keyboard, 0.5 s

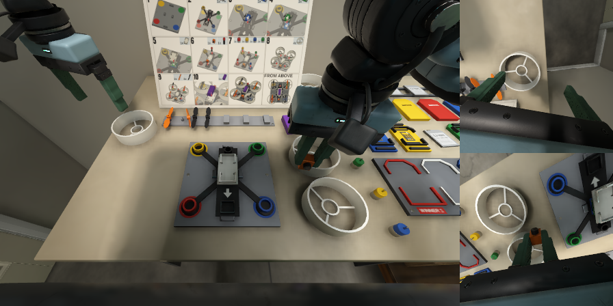R 139 238 175, 0 100 0, -98 0 19, 19. L -290 216 322, 0 100 0, -94 0 34, 110. Base. Head 0 52. Camera 317, 0 79 62, 100 0 0

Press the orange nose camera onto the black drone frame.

R> a105 f3 s48 q8 j1 x19
